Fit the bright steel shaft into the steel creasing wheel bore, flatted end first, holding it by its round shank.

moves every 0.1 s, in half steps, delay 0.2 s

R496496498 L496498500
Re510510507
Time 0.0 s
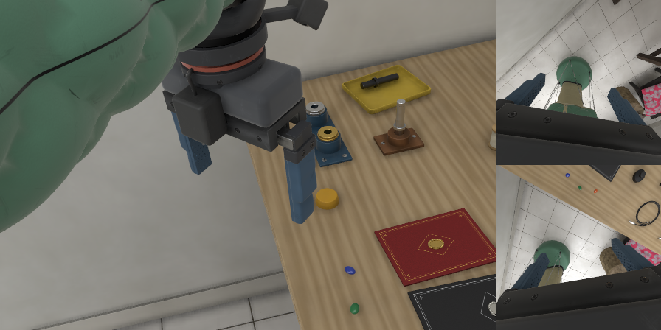C541 R491579332500600500577500436110e456502213 L354552397500600500577500436110e247442437

R496496500e514528503
Re518540500
Re516540500
R503498495501502498460e514540499
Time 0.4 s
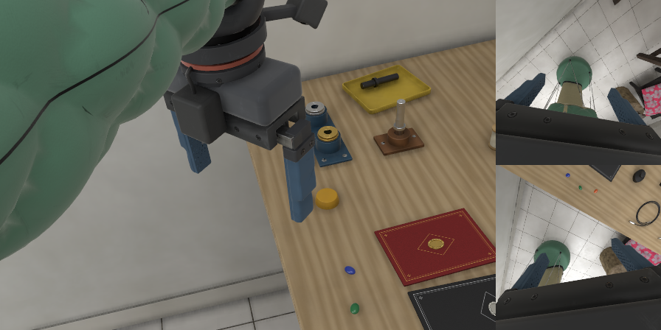C541 R490579333500600500577500436110e457505212 L354552397500600500577500436110e247442437

R516502488504506497460e506534492
R532508478506510497460e500528484
R546516470509514496475e497542476
R555522466512518495500
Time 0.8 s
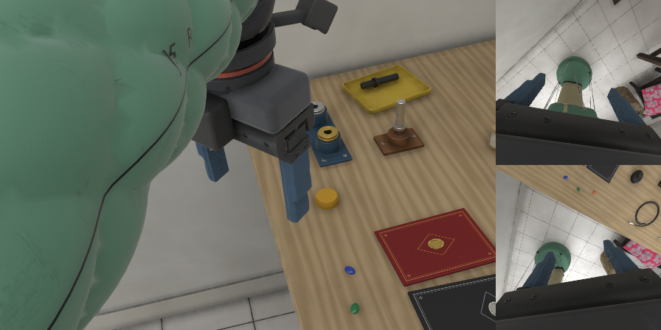C541 R493580331501600502575500434074e459514209 L354552397500600500577500436110e247442437

R559530466514520496500e499576472
R566546470514522496500e496554478
R574562472514524494500e493528483
R570572488514522494500e505544498
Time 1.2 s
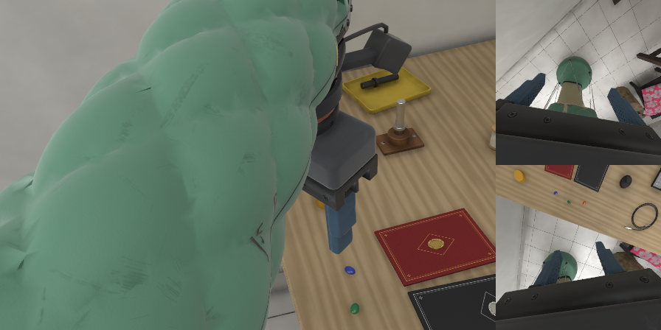C541 R506586325504599510566505425060e458529202 L354552397500600500577500436110e247443437

R563576509516520495500e519596510
R554578522514516496500e526656514
R536560526509510496500e520680522
R521544529506506497500
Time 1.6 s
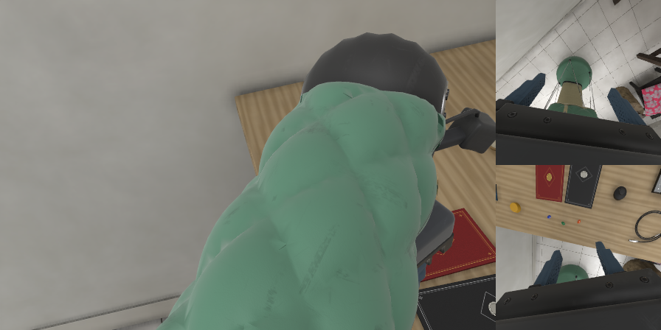C541 R522604325509597521553513416060e459545201 L354552397500600500577500436110e247443438

R513532532505504496500
R512526533505504496500
R512530541505504496500
R517542566507504495500 L496498500
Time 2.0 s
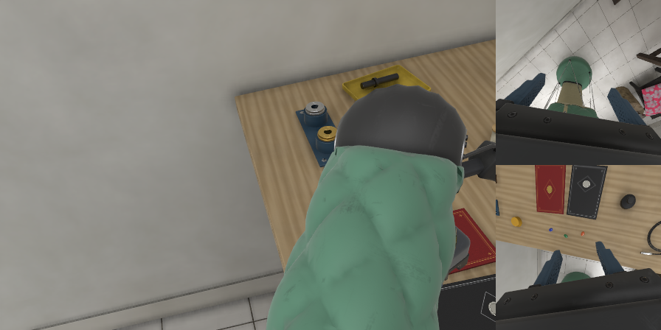C541 R526612331512596524551515415060e461567205 L355552397500600500577500436110e247443437

R521548597508504493500
R518546619506502492500
R512532626506498489500
R505516630505496487500 L496498500
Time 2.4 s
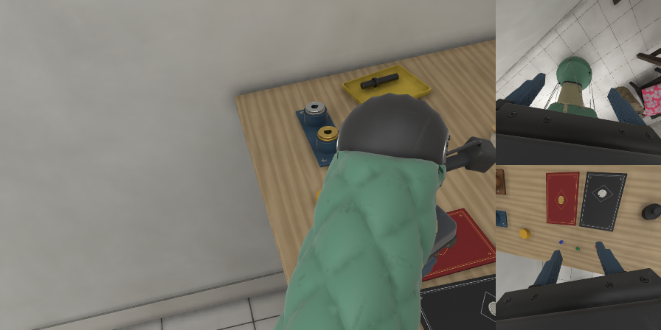C541 R530621347515595528549518415060e464589218 L354552397500600500577500436110e247443437

R500504632504496484500
R497494632502496483500
R498494631502496483500
R504504632503494481500
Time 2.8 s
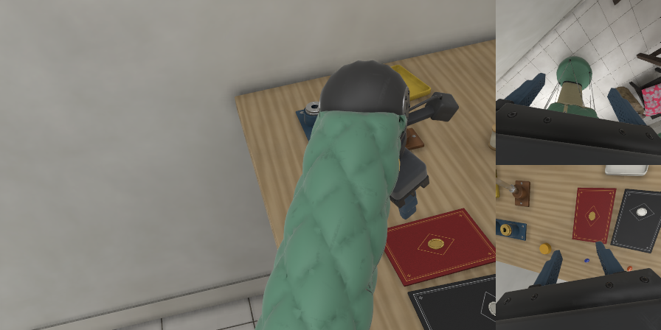C541 R532625375523592531553515416060e468606243 L354552397500600500577500436110e247443437

R509518627501494480500
R515528621500494482500
R515532612500494482500
R516538602502494483500
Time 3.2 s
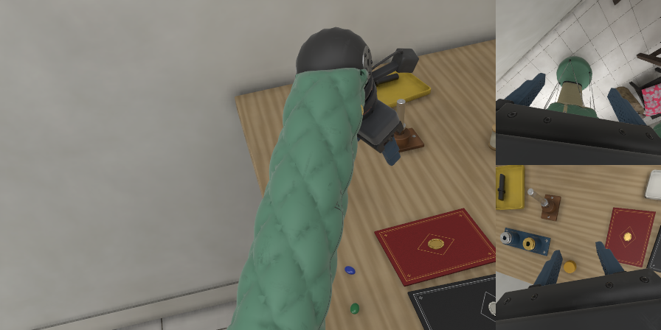C541 R534628402533589533558509419060e470613268 L354552397500600500577500436110e247443437

R518540594501496485500
R521544579501498485500e487510584
R520548572500498487500
R519540549501498489500
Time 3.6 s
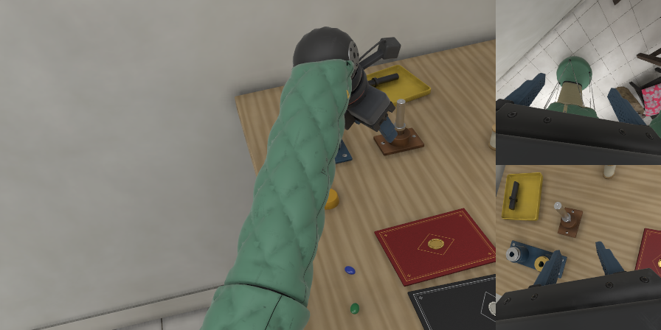C541 R538636424540585535561503421060e468616288 L354552397500600500577500436110e247443437

R513530527
R507516508
hold
hold
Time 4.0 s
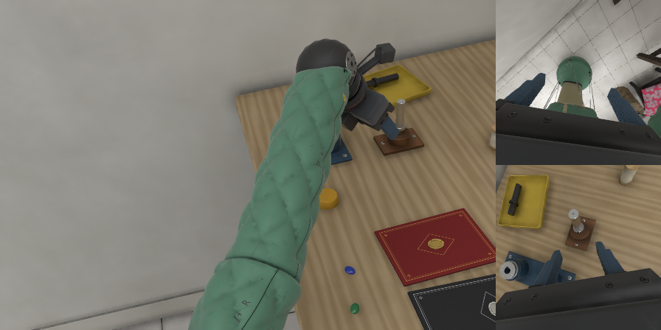C541 R541644433545582536562500422060e466618299 L354552397500600500577500436110e247442437

hold
hold
hold
R496496498
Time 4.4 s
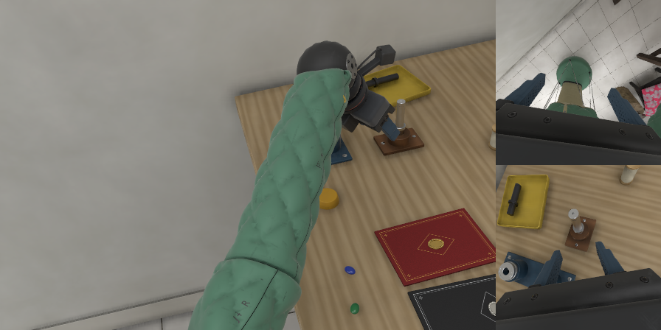C541 R541644433545582536562500422060e466618299 L354552397500600500577500436110e247442437

R495494497
hold
hold
R498494499
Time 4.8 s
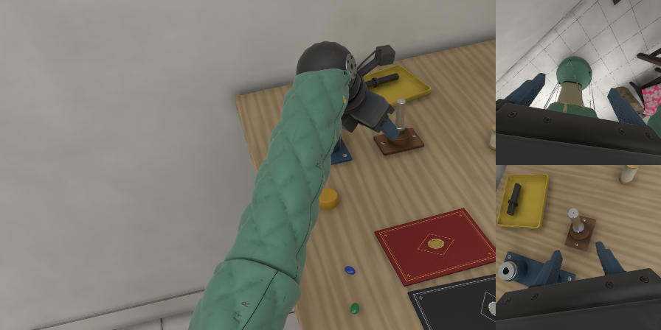C541 R541644433545582536562500422060e466618299 L354552397500600500577500436110e247442437

hold
R501496503498502504500
R507500508493506510500
R519500515486512518500
R532502521480520528500
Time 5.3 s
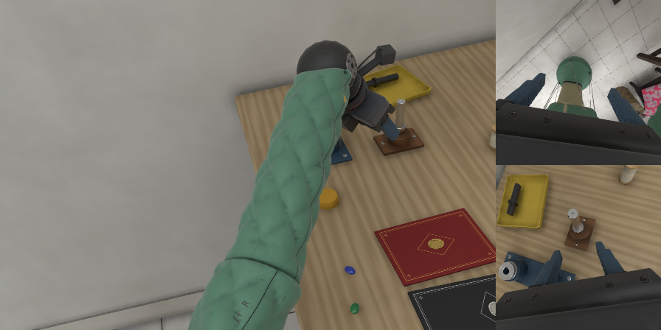C541 R541644433544583535562500421060e466618299 L354552397500600500577500436110e247442437

R537502524478524533476
R537502524478524536500
R530498516481522531500
R518496509489516521500
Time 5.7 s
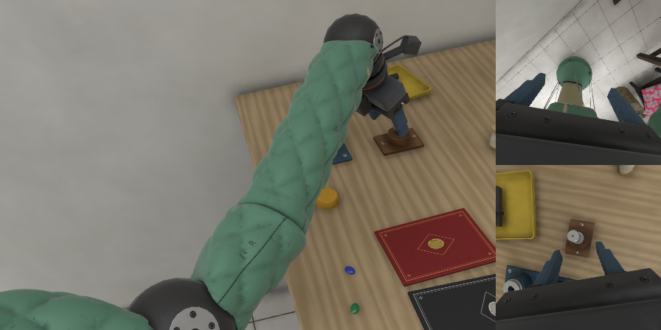C541 R548646437531593519552501414060e466610319 L354552397500600500577500436110e247442437

R509496500494508511500
hold
hold
R496496500
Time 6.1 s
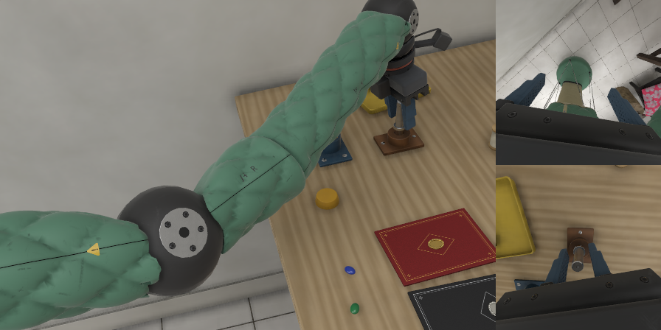C541 R553647440516598508541501409036e464598337 L354552397500600500577500436110e247442436

hold
R496496500500500500464
hold
hold
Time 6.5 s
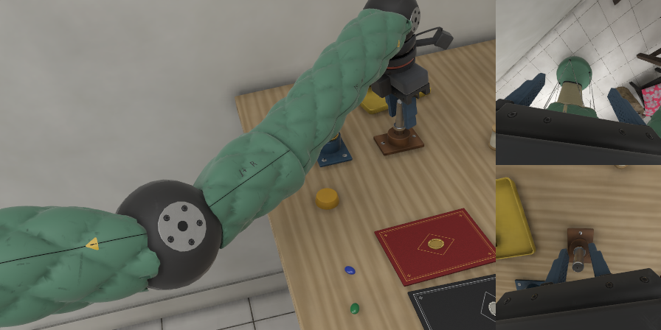C541 R553646440516598508541500409036e464597338 L354552397500600500577500437110e247442437

R496494498
hold
hold
R496490500
